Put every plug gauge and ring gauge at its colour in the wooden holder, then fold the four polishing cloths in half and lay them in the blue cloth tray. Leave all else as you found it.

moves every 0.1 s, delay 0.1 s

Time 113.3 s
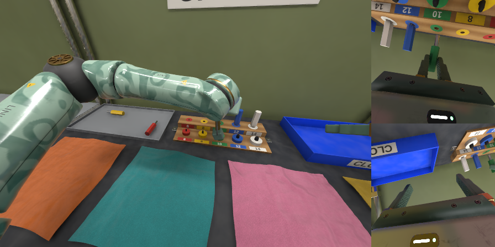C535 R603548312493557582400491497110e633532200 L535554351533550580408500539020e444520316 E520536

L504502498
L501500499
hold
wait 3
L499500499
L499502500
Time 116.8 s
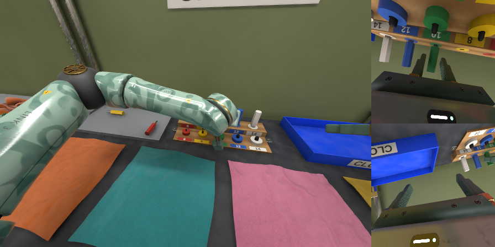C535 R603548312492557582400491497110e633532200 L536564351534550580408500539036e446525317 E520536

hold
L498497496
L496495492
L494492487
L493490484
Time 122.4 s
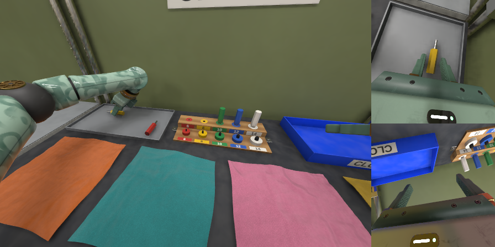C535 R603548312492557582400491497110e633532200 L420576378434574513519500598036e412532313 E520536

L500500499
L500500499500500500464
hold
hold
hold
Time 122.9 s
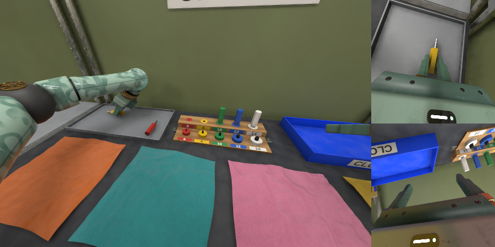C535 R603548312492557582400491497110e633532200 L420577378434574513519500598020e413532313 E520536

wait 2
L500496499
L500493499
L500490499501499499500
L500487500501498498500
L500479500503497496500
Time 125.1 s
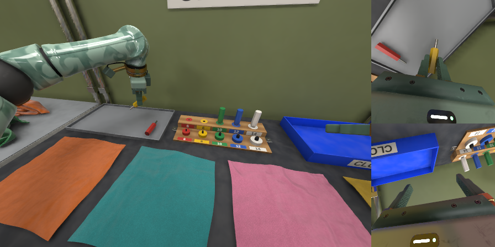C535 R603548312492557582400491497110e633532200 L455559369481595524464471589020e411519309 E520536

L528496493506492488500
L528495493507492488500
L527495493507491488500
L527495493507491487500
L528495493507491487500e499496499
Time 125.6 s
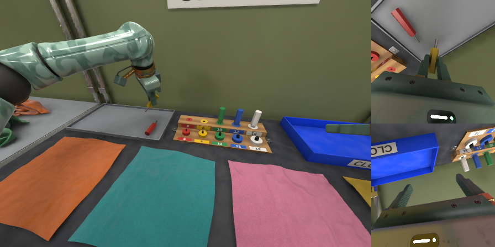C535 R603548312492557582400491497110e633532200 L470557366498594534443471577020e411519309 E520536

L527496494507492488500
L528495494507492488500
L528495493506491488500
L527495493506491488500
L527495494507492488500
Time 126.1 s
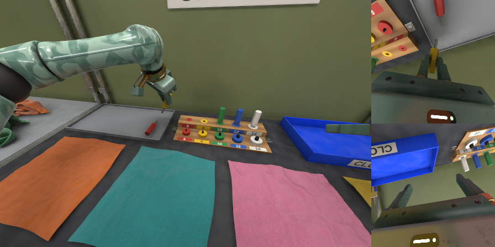C535 R603548312492557582400491497110e633532200 L485555363512588546425478563020e412517309 E520536

L526495494507492488500
L526494494507491487500
L527494493507491487500
L527494493507491488500
L527495493507492489500
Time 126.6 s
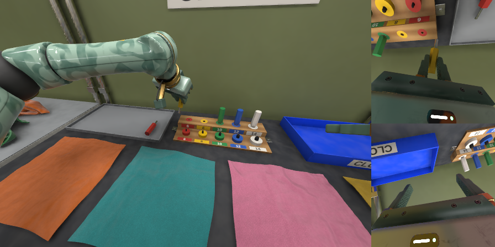C535 R603548312492557582400491497110e633532200 L500552360523577560412489547020e416517310 E520536

L526497494506493489500
L524500493504494491500
L522502494503496494500
L520504494502498497500
L518506494
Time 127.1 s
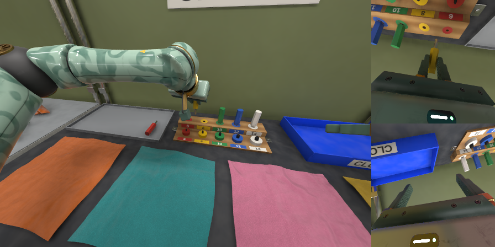C535 R603548312492557582400491497110e633532200 L513552357527568569407500536020e425516312 E520536

L516507495
L514506495501500500500e513497501
L510504496
L506502497
L503502498
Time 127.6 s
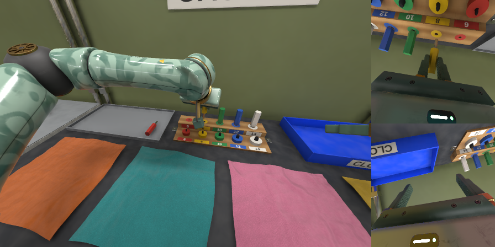C535 R603548312492557582400491497110e633532201 L521556355527567570407500536020e433516314 E520536

hold
hold
hold
L500500500
L500501500
L499502499
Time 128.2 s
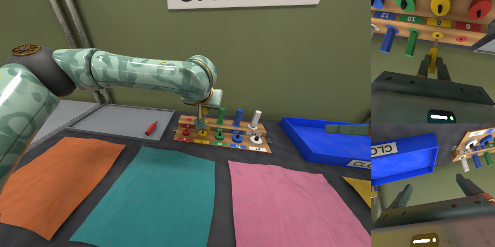C535 R603548312492557582400491497110e633532201 L521557354527567569407500536020e434516314 E520536

L499503498
L499504499
L499504499
L499504499
L500503499
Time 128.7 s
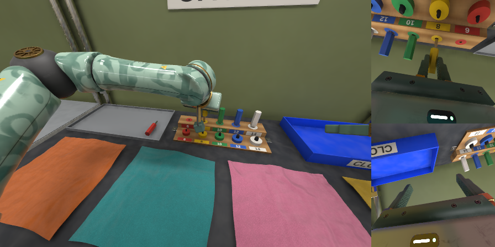C535 R603548312492557582400491497110e633532201 L521560354527567569407500536020e434517315 E520536

L500502500
L500501500
hold
hold
L500501499
L500503499
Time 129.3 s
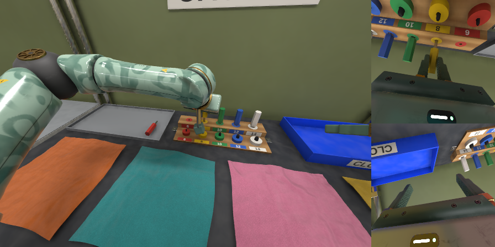C535 R603548312492557582400491497110e633532201 L521560354527567569407500536020e434518315 E520536

L499504499
L499505499
L499506499
L500506499
L500505500
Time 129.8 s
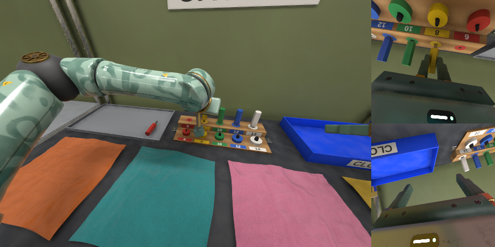C535 R603548312492557582400491497110e633532201 L521563354527567569407500536020e434519315 E520536

L500503500
L499501499
hold
L500500499
hold
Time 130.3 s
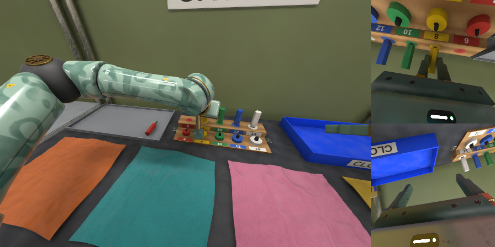C535 R603548312492557582400491497110e633532201 L521565354527567570407500536020e434520316 E520536

L500500500500500500516
hold
hold
hold
hold
hold
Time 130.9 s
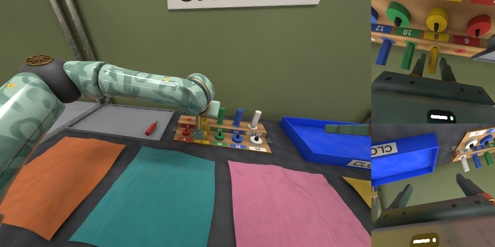C535 R603548312492557582400491497110e633532201 L521565354527567569407500536036e434520316 E520536

L499499498
L498497496
L497495492
L496492488
L494490484
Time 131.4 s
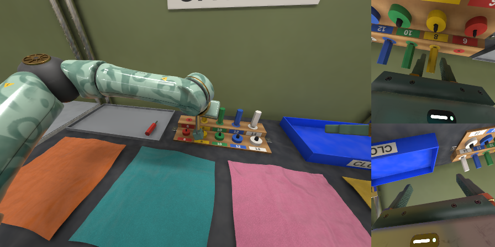C535 R603548312492557582400491497110e633532201 L521564353527567570407500536036e433519315 E520536

L490489481501503503500
L487489481502506507500
L486492487504509510500
L487495492505512512500
L487497496505513513500
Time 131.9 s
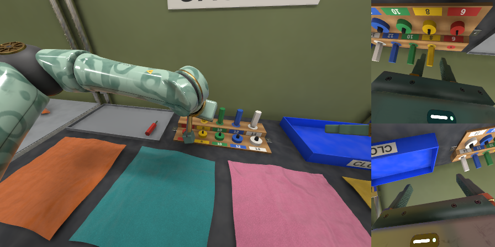C535 R603548312492557582400491497110e633532201 L515559344527567570410491543036e428515313 E520536

L488498498505512513500
L488498499505512513500
L488499499505512514500
L489499500505512514500
L489500500504512513500
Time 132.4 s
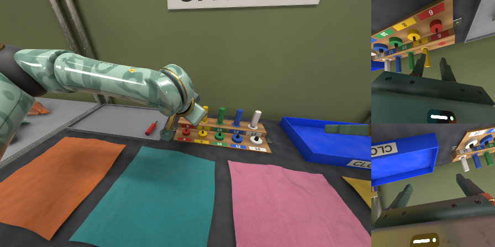C535 R603548312492557582400491497110e633532201 L509559343527566570428465561036e421515311 E520536

L489500501504513513500
L489500501505513513500
L489500500505512513500
L489500500505512512500e489500495
L489499501505512513500
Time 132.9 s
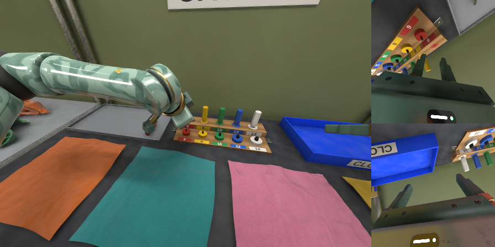C535 R603548312492557582400491497110e633532200 L503559344527567569456445571036e415517310 E520536

L489499501505512513500
L490499500505513513500
L489500500505513513500
L489500501505512513500
L490501501505512513500
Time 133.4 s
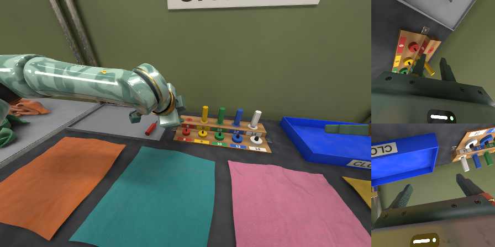C535 R603548312492557582400491497110e633532201 L497559344527567569488431572036e409518308 E520536

L490501500504513513500
L490501500504513513500
L490500501504512513500
L490501501504512513500
L490501501504512513500
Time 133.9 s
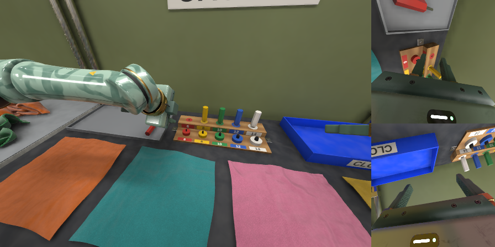C535 R603548312492557582400491497110e633532201 L492560345527568568522427564036e404520306 E520536

L490502500504513513500
L490502500504513513500
L490502500503512514500
L491502500503512514500
L491502501503513513500
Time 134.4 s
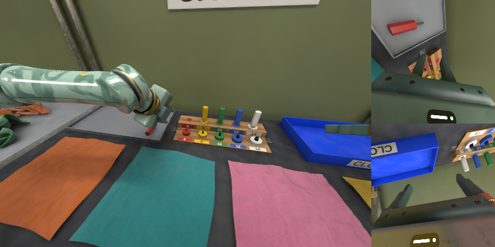C535 R603548312492557582400491497110e633532201 L486561345525570566557434549036e399522303 E520536

L490503501503513513500
L490503501503513514500
L491503500503512514500
L491502500503512513500
L491502500503513513500e495500497
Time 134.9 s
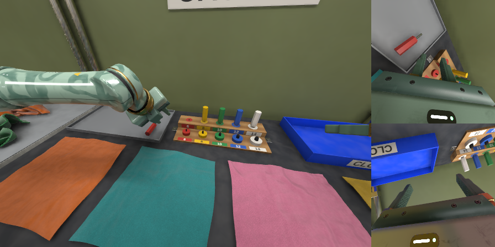C535 R603548312492557582400491497110e633532201 L481563346523573565579447531036e396523302 E520536

L490503501503513513500e495500497
L490503501504512513500e495502497
L490504500504512513500e495503498
L490504500503513514500e495503498
L490503500503513514500e495503497
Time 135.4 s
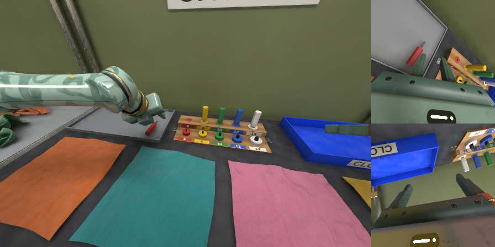C535 R603548312492557582400491497110e633532200 L476565347520574564595468507036e393524299 E520536

L489504500503512513500e494503496
L489506500503512512500
L489507499503511511500
L490507498503509509500
L493506498503507507500
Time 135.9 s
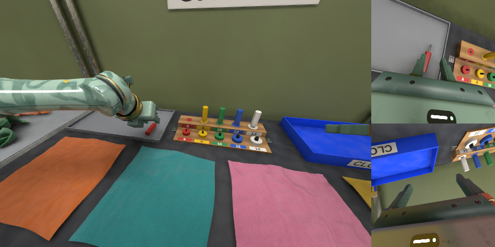C535 R603548312492557582400491497110e633532200 L471568347517575564598492483036e390527297 E520536

L495504499502505505500
L497502499
hold
L500499499500500500500
hold
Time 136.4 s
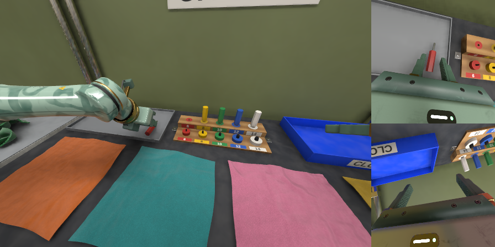C535 R603548312492557582400491497110e633532200 L468570346516574565597500475036e388528296 E520536

L500500500
L499502501
L499505501
L499508501
L499510501
L499510501
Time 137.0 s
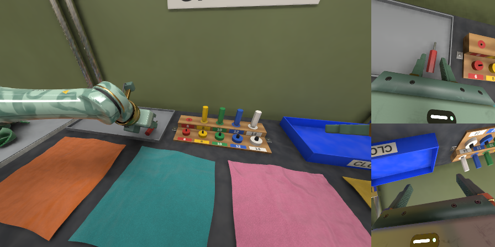C535 R603548312492557582400491497110e633532200 L468572347517574565597500475036e388529296 E520536

L500510500
L500507499
L500505499
hold
hold
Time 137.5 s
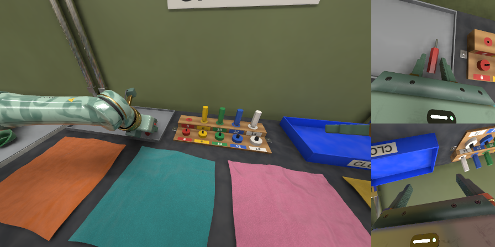C535 R603548312492557582400491497110e633532200 L468577347517574565597500476036e388531296 E520536

hold
L500499499500501500464
hold
L499500500500500500500
hold
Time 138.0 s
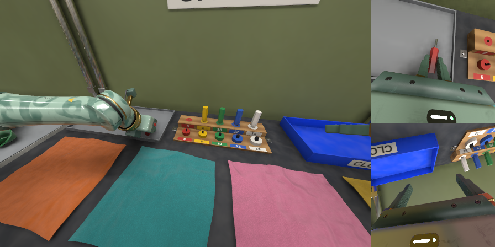C535 R603548312492557582400491497110e633532201 L468577347517574565597500475020e387532296 E520536

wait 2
L500497499
L500494499
L500489499500498498500
L500484500499495495500
L500480500497491492500
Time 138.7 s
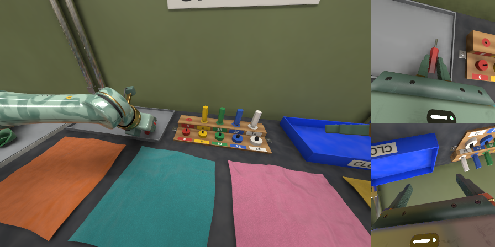C535 R603548312492557582400491497110e633532200 L468575347517574565597499476020e387531296 E520536

L500478499496488489500
L501480499496487488500
L503482500496487487500
L505487501496487487500
Re500500501 L505489501496486487500e504491501
